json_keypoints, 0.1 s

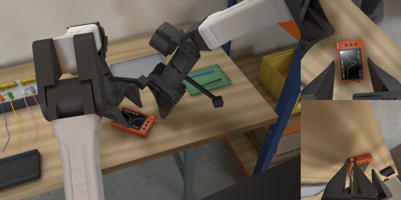R 434 39 34, 11 54 -84, -62 69 36, 13. L 462 123 47, -19 -18 -97, -67 74 -1, 75. Camera -41 220 621, 67 -20 -72, -37 -92 -9
{"right": {"points": [420.6, -25.2, 134.6, 444.1, 27.9, 28.3, 423.8, 50.6, 40.2]}, "left": {"points": [484.6, 143.6, 163.4, 430.5, 157.8, 47.1, 494.2, 87.2, 47.7]}}

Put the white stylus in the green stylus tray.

{"right": {"points": [419.7, -22.5, 131.4, 443.6, 30.7, 25.2, 423.3, 53.4, 37.0]}, "left": {"points": [483.6, 141.7, 159.5, 429.5, 155.8, 43.2, 493.0, 85.2, 43.8]}}
